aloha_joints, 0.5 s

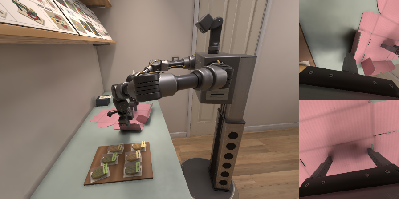R joints 90 -7 -119 52 -66 17 -30, 612 -36 15, 1 0 -100, 5 -100 0, 110. L joints 94 39 -109 89 -56 16 -35, 568 236 68, 1 -37 -93, 2 -93 37, 0. Torso joints 755. Base. Camera 277 968 552, 18 -91 -37, -98 -17 -5
[1.633, 0.687, -1.903, 1.561, -0.971, 0.285, -0.618, 0.00, 1.569, -0.121, -2.074, 0.902, -1.159, 0.298, -0.531, 1.00, 0.755, 0.000, 0.000, 0.000]

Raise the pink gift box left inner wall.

[1.684, 0.597, -1.977, 1.426, -1.078, 0.285, -0.676, 0.00, 1.550, -0.128, -2.087, 0.879, -1.147, 0.306, -0.546, 1.00, 0.754, 0.000, 0.000, 0.000]
